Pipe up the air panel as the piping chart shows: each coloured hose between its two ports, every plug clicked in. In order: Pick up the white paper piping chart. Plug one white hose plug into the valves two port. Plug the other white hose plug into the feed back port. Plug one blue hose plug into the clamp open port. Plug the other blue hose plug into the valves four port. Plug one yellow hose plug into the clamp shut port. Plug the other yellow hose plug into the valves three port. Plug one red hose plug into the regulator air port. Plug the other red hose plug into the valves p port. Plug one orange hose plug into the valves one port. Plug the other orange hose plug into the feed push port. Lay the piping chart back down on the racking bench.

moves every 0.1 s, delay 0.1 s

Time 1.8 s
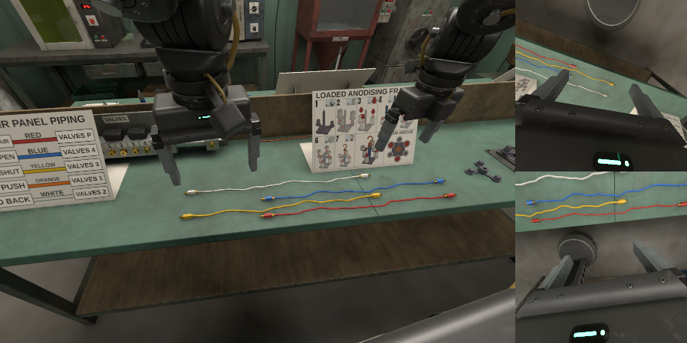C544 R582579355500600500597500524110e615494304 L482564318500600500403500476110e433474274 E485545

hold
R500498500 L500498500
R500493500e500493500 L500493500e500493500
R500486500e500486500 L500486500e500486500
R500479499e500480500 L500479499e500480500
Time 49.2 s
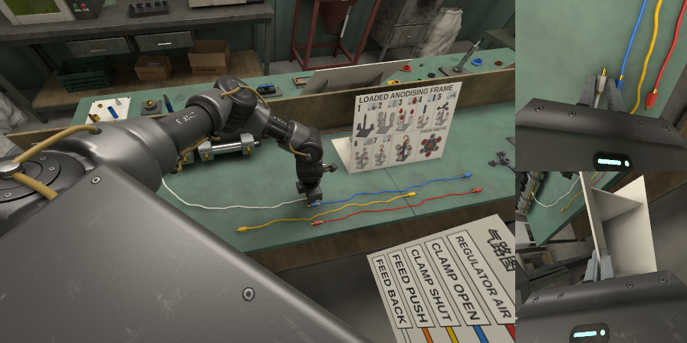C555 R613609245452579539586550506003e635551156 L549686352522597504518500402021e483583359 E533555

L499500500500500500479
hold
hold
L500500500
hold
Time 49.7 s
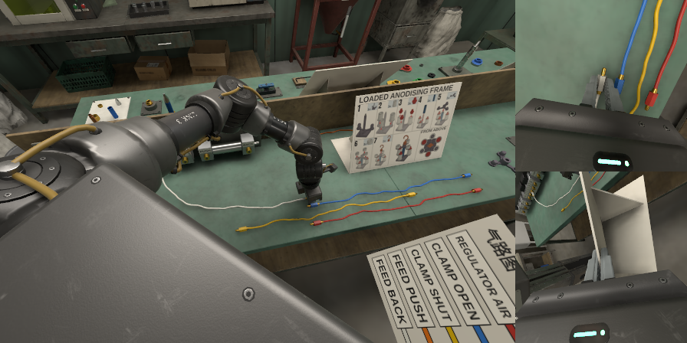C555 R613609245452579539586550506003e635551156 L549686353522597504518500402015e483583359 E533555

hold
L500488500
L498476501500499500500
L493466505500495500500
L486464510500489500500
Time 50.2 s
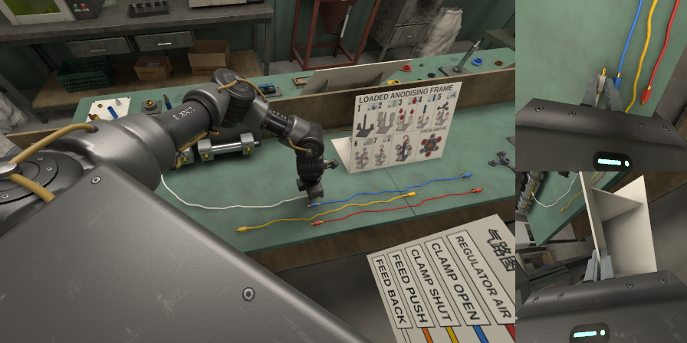C555 R613609245452579539586550506003e635551156 L548677353522597505520501402015e480578362 E533555

L477470517500480500500
L468481523499473500500e473487512
L462488527499468500500
L460491528500466500500
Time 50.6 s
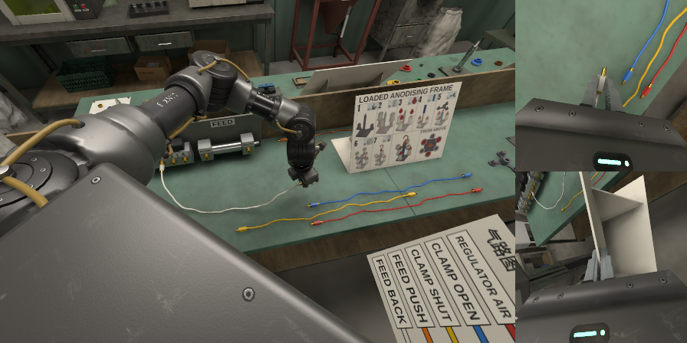C555 R613609245452579539586550506003e635551156 L536668362520597512553500415015e469572367 E533555

L460492528500466500500
L460492528500466500500
L459492528500466501500
L459492528500466501500
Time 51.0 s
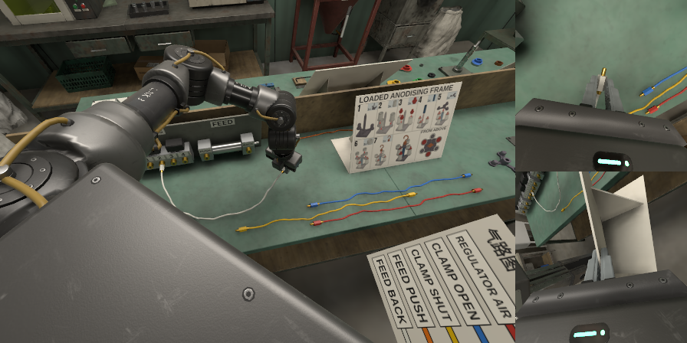C555 R613609245452579539586550506003e635551156 L520664374512597520587499451015e457571370 E533555

L459492528500466500500
L461492527500467500500
L464495525500470500500e483495501
L469498521500474501500e487495501
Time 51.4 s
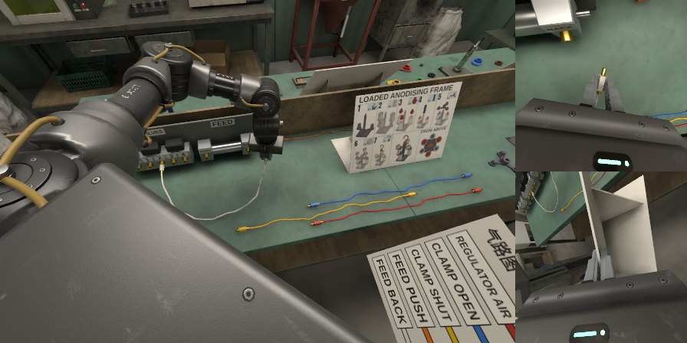C555 R613609245452579539587550506003e636551156 L504662385502597523600499495015e447570370 E533555

L476505515500481500500
L481512510500487500500
L485518506500492500500
L489521504500495500500
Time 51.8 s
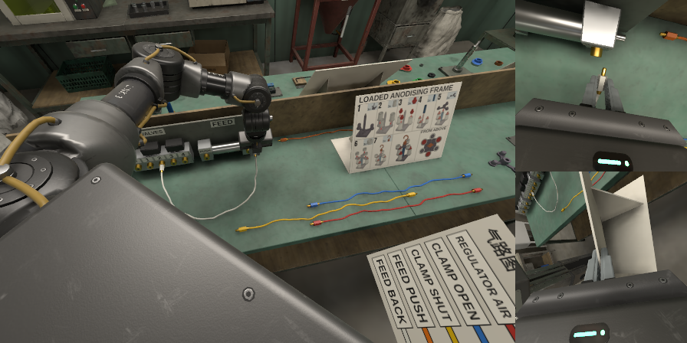C555 R613609245452579539586550506003e635551156 L496666390497597522599499517015e444571370 E533555

L492521502
L494519500
L497511499
L499504499
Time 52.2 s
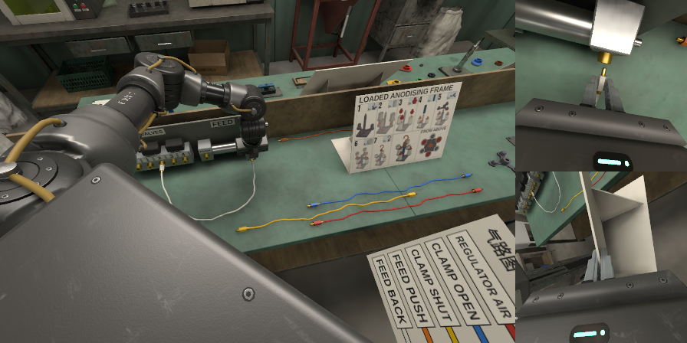C555 R613609245452579539587550506003e635551156 L493673391496597522598499519015e443576369 E533555

hold
hold
L499500502
L498500503
L497500505
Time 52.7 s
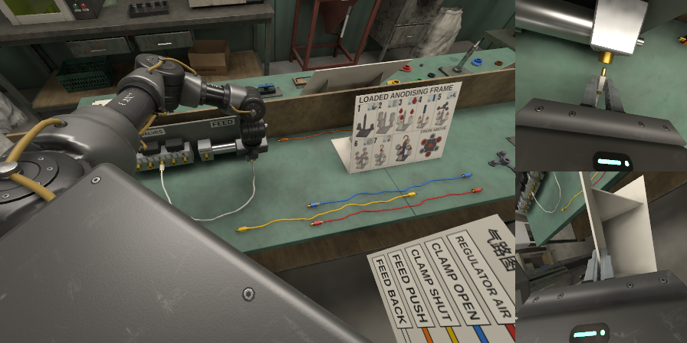C555 R613609245452579539586550506003e635551156 L493673391496597522598499519015e443576369 E533555

L498500506
L498499507
L499499507501500501500
L498500510502500501500
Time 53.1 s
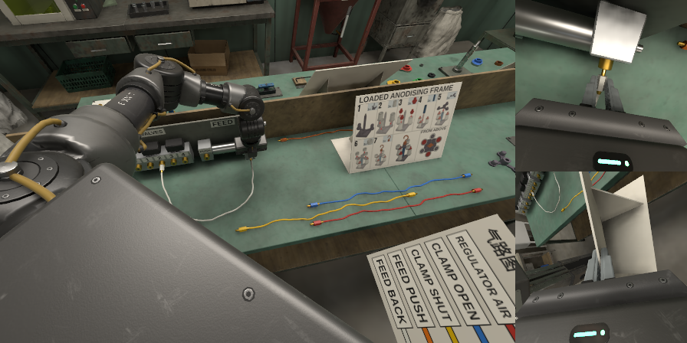C555 R613609245452579539587550506003e635551156 L492673393496598522598500518015e443576369 E533555

L498500512
L497500513502500500500
L497500515503500500500
L497500515505499500500
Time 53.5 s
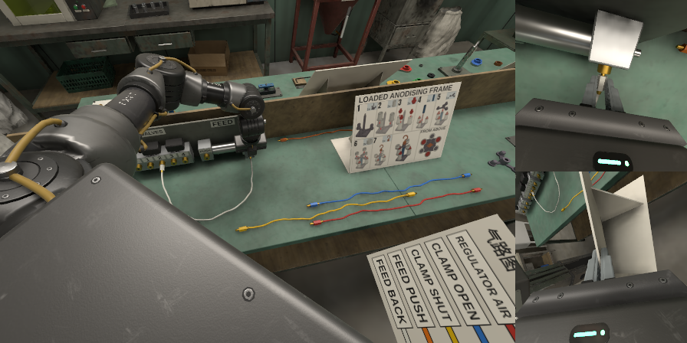C555 R613609245452578539586550507003e635551157 L492673396496597522598500518015e443576370 E533555

L498500510505499500500
L499499504503500500500
L500499499501500500500
L500499498500500500500
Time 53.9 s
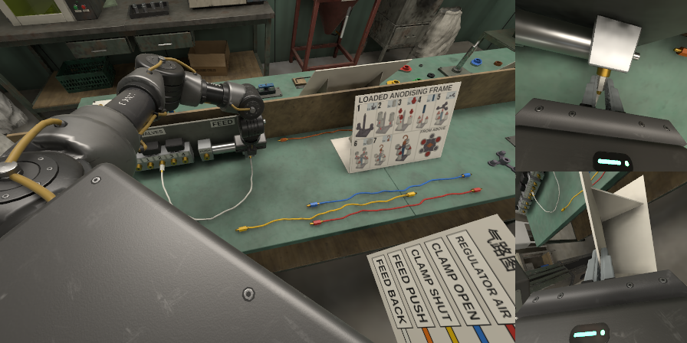C555 R613609245452579539586550506003e635551156 L492673396496597524598500518015e443576369 E533555

hold
L500499498
hold
hold
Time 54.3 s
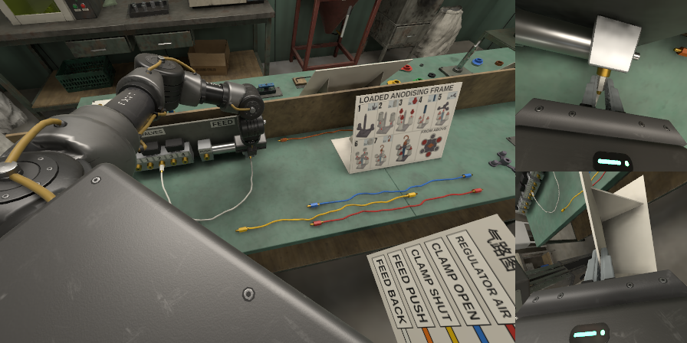C555 R613609245452579539586550506003e635551156 L492673395496597524598500518015e443576369 E533555

L500499500
hold
hold
hold
L500500500
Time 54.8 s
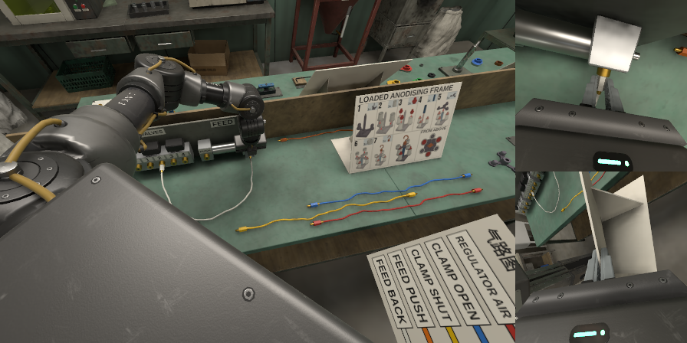C555 R613609245452579539587550506003e636551156 L492673396496597524598500518015e443576369 E533555

hold
hold
hold
L500500500500500500513
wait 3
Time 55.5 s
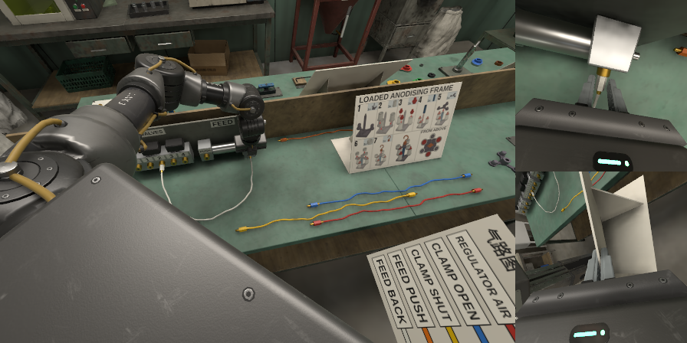C555 R613609245452579539586550506003e635551156 L492673396496597524598500518028e443576369 E533555

L500497499
L500488495
L502478490500499500500
L507470484500496500500
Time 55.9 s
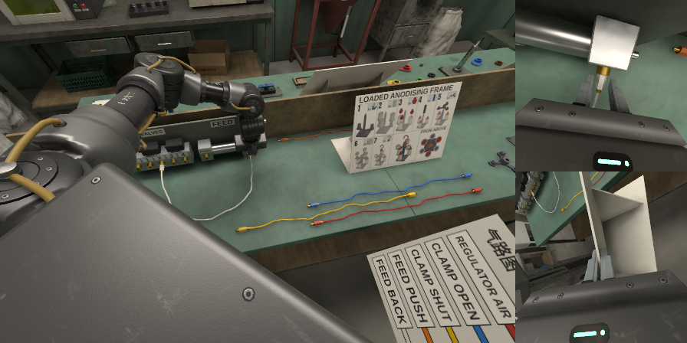C555 R613609245452579539586550506003e635551156 L492670394496597524598500519028e442573369 E533555

L514469480500491500503e515479505
L525477477500483500500e534475505
L533486474499475500500e552476502
L539495473499470500500e562481497
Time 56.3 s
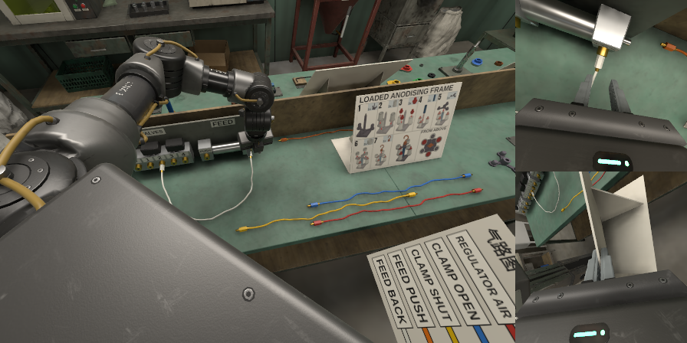C555 R613608245452579539587550506003e636551156 L499660386492597523594499535031e454564371 E533555

L541499473499467501500e566484491
L542501472499466501500e567488485
L542501472500466500500e561492482
L542502472500467499500e554499480
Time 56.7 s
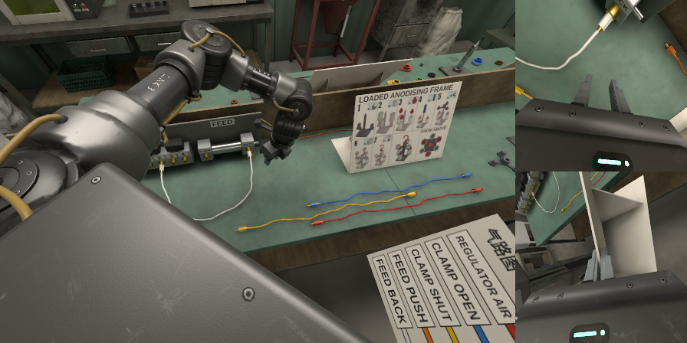C555 R613609245452579539587550506003e635551156 L516660374483597516568500574031e480560365 E533555

L541502473500467500500e550499476
L542500473500467499500e548498475
L541502472500467499500e544503474
L541502472500468499500e540507473
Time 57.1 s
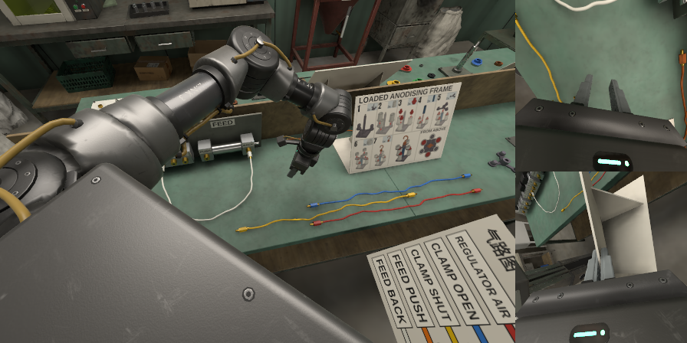C555 R613609245452579539587550506003e635551156 L533660363478597506526500597031e500560355 E533555

L540503474500469500500e537511469
L537509476500474500500e534517467
L532515478500481499500
L523518484500490499500
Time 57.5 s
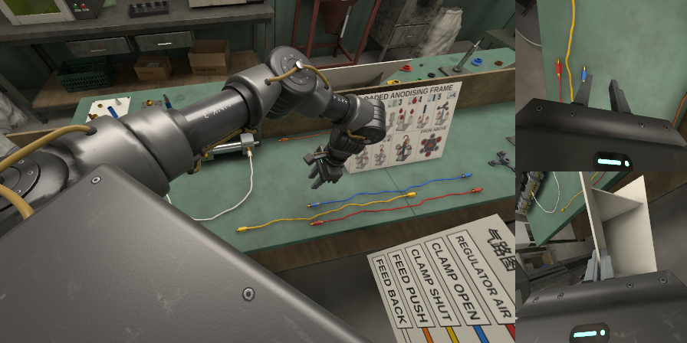C555 R613609245452579539587550506003e635551156 L549663352477597497486500599031e514566342 E533555

L514516491500496499500
L506510496
hold
hold
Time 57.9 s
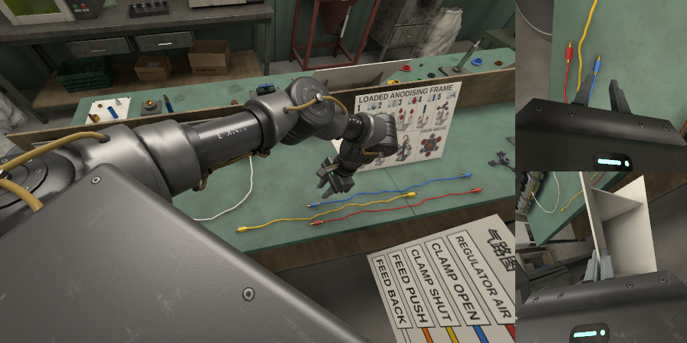C555 R613609245452579539586550506003e635551156 L555668348478597495479500598031e518571336 E533555

hold
L499501500
L496508497
L492517494
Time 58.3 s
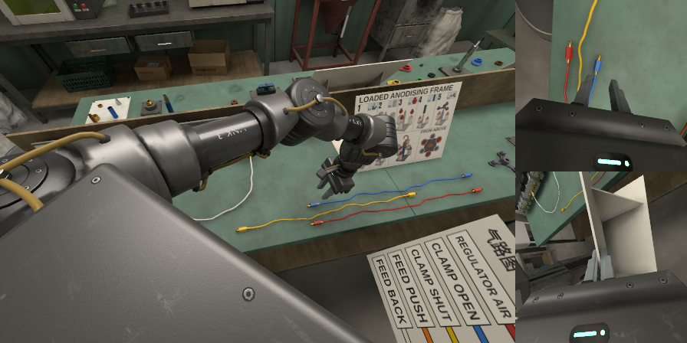C555 R613609245452579539586550506003e635551156 L554669348478598496479500598031e518572337 E533555

L490524492500501500500
L490527492
L494525495500501500500
L497522499
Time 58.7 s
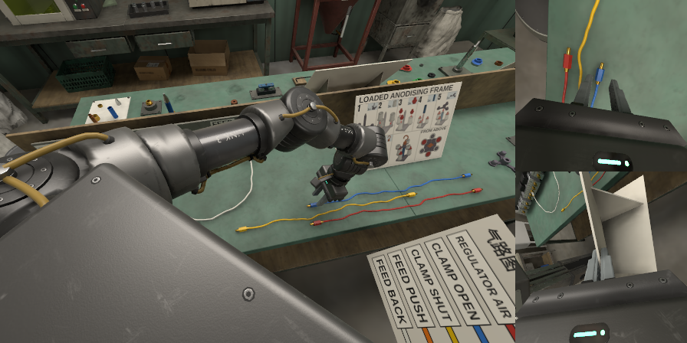C555 R613609245452579539587550506003e636551156 L551679345478597496480500598031e516579336 E533555

L500517500
L500513500
L499507500
hold
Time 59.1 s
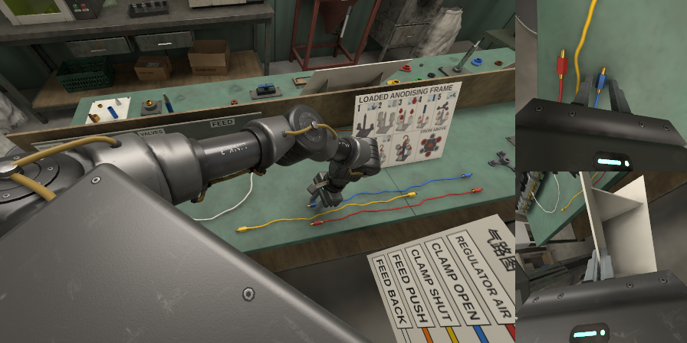C555 R613609245452579539586550506003e635551156 L550685345478597496481500598031e517583332 E533555

L500500500
L500500500500500500469
hold
hold
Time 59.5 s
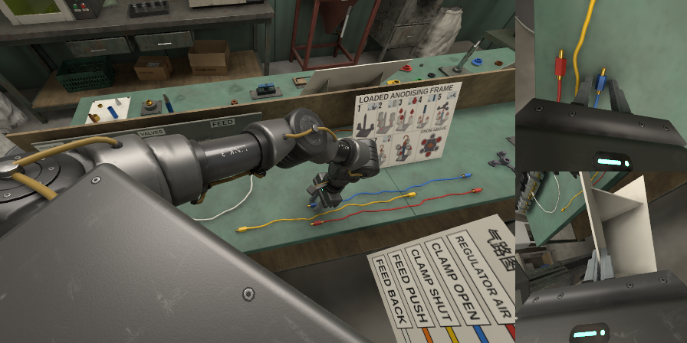C555 R613609245452579539586550506003e635551156 L550686345478597496481500598030e517584331 E533555

hold
hold
hold
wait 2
L498489499
